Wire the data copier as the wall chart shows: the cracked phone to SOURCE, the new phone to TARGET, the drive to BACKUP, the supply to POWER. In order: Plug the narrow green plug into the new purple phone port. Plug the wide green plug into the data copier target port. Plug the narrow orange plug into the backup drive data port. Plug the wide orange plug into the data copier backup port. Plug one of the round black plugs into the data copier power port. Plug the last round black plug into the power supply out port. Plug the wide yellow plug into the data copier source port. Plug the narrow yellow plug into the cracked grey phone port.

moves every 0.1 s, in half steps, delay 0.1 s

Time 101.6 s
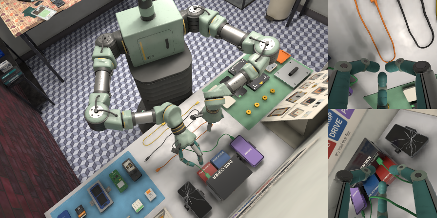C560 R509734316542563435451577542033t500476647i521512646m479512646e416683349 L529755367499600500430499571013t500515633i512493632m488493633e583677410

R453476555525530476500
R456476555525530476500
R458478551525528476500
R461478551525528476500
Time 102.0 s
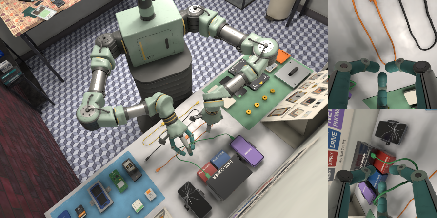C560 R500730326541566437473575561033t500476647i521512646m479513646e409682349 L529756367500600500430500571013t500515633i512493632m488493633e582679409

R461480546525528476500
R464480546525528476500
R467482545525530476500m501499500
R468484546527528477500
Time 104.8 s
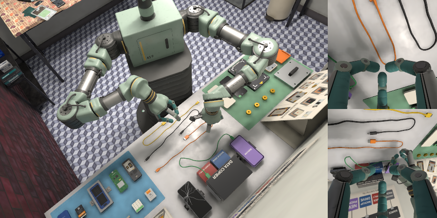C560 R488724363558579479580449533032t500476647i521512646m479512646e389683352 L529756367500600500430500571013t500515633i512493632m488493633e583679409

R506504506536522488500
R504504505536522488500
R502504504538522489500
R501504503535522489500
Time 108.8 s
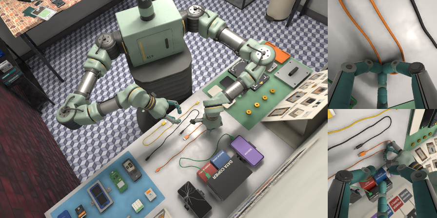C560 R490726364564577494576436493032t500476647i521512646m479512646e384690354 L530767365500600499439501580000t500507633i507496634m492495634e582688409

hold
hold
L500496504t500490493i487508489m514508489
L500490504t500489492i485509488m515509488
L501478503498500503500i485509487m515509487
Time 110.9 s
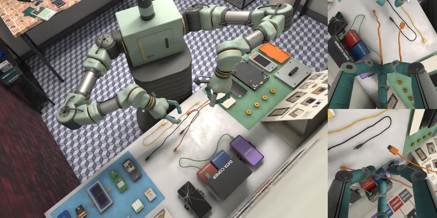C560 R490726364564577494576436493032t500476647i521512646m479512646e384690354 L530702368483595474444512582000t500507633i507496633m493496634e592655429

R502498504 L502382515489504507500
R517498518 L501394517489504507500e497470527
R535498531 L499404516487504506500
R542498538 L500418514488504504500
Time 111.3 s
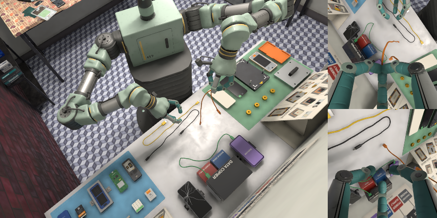C560 R491726365564577494576436493032t500476647i521512646m479512646e385690354 L530681370478592468445516582000t500507633i507496633m493496634e592647435

R538496534 L501428513490504505500
R522496521 L501442510490504505500
L499454509490504505500
R500498504 L498466506491504504500
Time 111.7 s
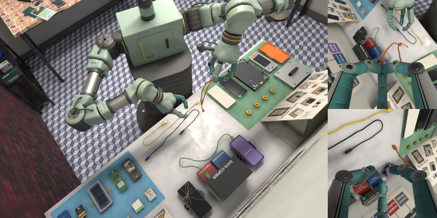C560 R498726370564577494576436493032t500476647i521512646m479512646e394689351 L531669372474589462447520582000t500507633i507496633m493496634e592643439

L498476506492502505500
hold
hold
hold
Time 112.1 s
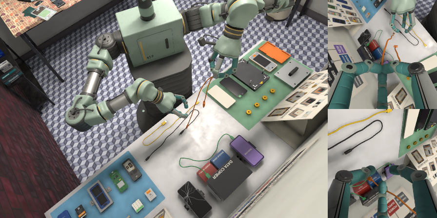C560 R498726371564577494576436493032t500476647i521512646m479512646e394689351 L531666372472587459448522582000t500507633i507496633m493496634e593643442

hold
hold
hold
hold
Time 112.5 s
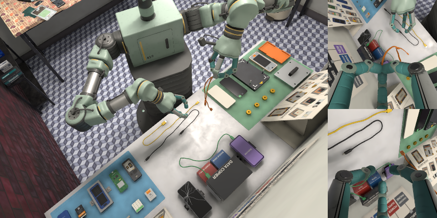C560 R498726371564577494576436493032t500476647i521512646m479512646e394689351 L531666372472587459448522582000t500507633i507496633m493496634e593643442

hold
hold
hold
hold
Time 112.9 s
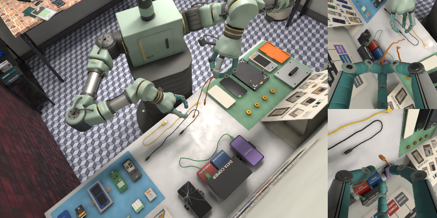C560 R498726371564577494576436493032t500476647i521512646m479512646e394689351 L531666372472587459448522582000t500507633i507496633m493496634e593643442

hold
hold
hold
hold
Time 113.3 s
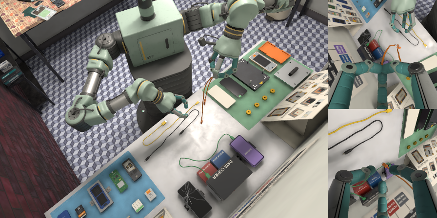C560 R498726371564577494576436493032t500476647i521512646m479512646e394689351 L531666372472587459448522582000t500507633i507496633m493496634e593643442

hold
hold
hold
hold
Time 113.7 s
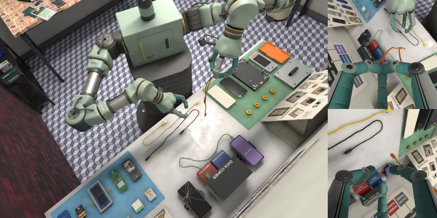C560 R498726371564577494576436493032t500476647i521512646m479512646e394689351 L531666372472587459448522582000t500507633i507496633m493496634e593643442

hold
hold
hold
hold
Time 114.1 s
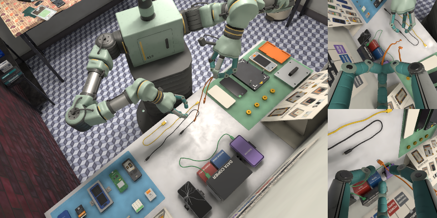C560 R498726371564577494576436493032t500476647i521512646m479512646e394689351 L531666372472587459448522582000t500507633i507496633m493496634e593643442

hold
hold
hold
hold
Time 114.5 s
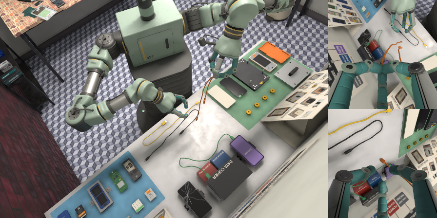C560 R498726371564577494576436493032t500476647i521512646m479512646e394689351 L531666372472587459448522582000t500507633i507496633m493496634e593643442

hold
hold
hold
hold
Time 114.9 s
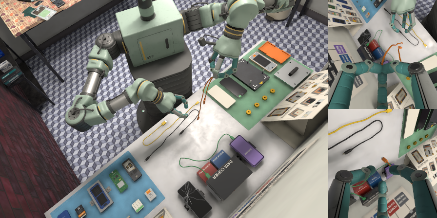C560 R498726371564577494576436493032t500476647i521512646m479512646e394689351 L531666372472587459448522582000t500507633i507496633m493496634e593643442

hold
hold
hold
hold
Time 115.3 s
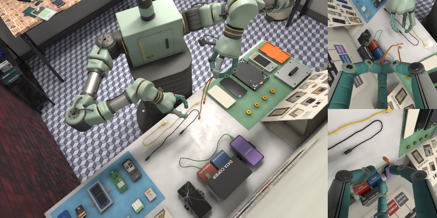C560 R498726371564577494576436493032t500476647i521512646m479512646e394689351 L531666372472587459448522582000t500507633i507496633m493496634e593643442

hold
hold
hold
hold
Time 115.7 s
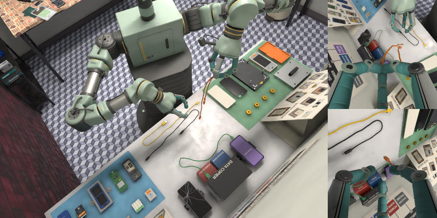C560 R498726371564577494576436493032t500476647i521512646m479512646e394689351 L531666372472587459448522582000t500507633i507496633m493496634e593643442

hold
hold
hold
hold
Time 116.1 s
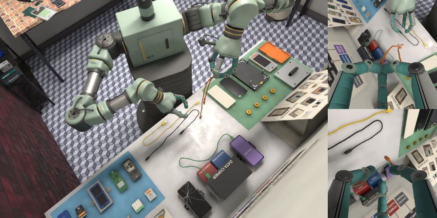C560 R498726371564577494576436493032t500476647i521512646m479512646e394689351 L531666372472587459448522582000t500507633i507496633m493496634e593643442

hold
hold
hold
hold
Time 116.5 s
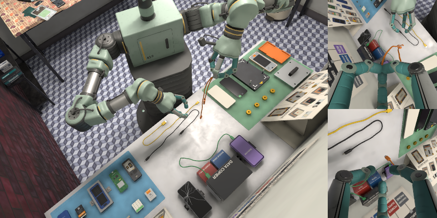C560 R498726371564577494576436493032t500476647i521512646m479512646e394689351 L531666372472587459448522582000t500507633i507496633m493496634e593643442

hold
hold
R501500503500502500500
R509506508500514500500
R521514516498530499500
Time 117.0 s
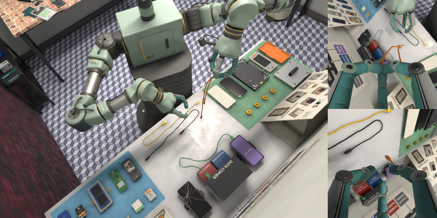C560 R498726371564577494576436493032t500476647i521512646m479512646e394689351 L531666372472587459448522582000t500507633i507496633m493496634e593643442

R528520523497540498500
R533520523496544500500
R533520523496544500500
R533520523497546498500e610500499
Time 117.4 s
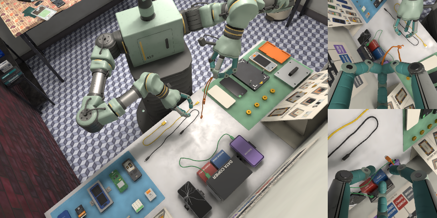C560 R503730373561576478572435476032t500476647i521512646m479512646e406689349 L531666372472587459448522582000t500507633i507496633m493496634e593643442

R531522522497546498500e612496502
R532522520497544498500e614494511
R536524511497538498500e602498515
R539520499497530498500e577500513
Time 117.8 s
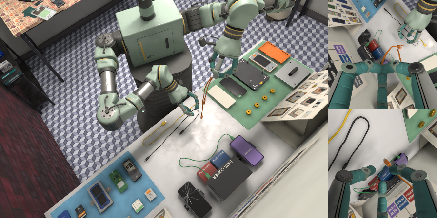C560 R509735376553575461563434459032t500476647i521512646m479512646e426688349 L531666372472587459448522582000t500507633i507496633m493496634e593643442

R536524488498518499500
R533520478
R527512477
R521506478 L494496501
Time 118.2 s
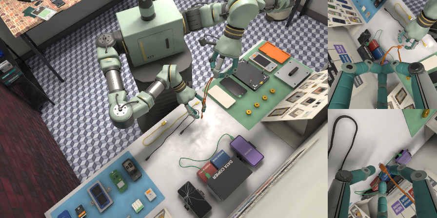C560 R516739374549574454558433453032t500476647i521512646m479512646e437689352 L531666372472587459448522582000t500507633i507496633m493496634e593643442

R513500487
R505498496
hold
hold
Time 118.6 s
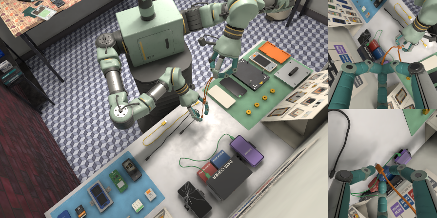C560 R518740371549574454558433453032t500476647i521512646m479512646e437691352 L531666372472587459448522582000t500507633i507496633m493496634e593643442

hold
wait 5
R501496503
R502496504t500504500i497499500m503498500
R504496505t500505500i496498500m504498500
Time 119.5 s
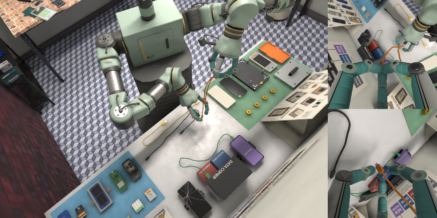C560 R518740371549574454558433454032t500476647i521512646m479512646e438691352 L531666372472587459448522582000t500507633i507496633m493496634e593643442

Rt500505500
Rt500505500i496498500m504498500
Rt500505500i496498500m504498500
Rt500505500m504498500
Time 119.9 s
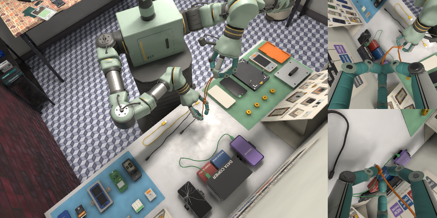C560 R519739372549574454558433454023t500481647i518510646m483510646e438691352 L531666372472587459448522582000t500507633i507496633m493496634e593643442

Rt500505500i496498500m504498500
Rt500505500i496498500m504498500
Rt500505500m504497500
Rt500505500i496498500m504497500
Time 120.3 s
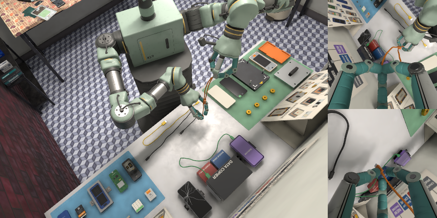C560 R519739372549574454558433454012t500487647i513508646m488507647e438691352 L531666372472587459448522582000t500507633i507496633m493496634e593643442

Rt500505500i496498500m504497500
Rt500505500i496498500m504498500
Rt500505500i496498500m505498500
Rt500505500i495497500m505497500
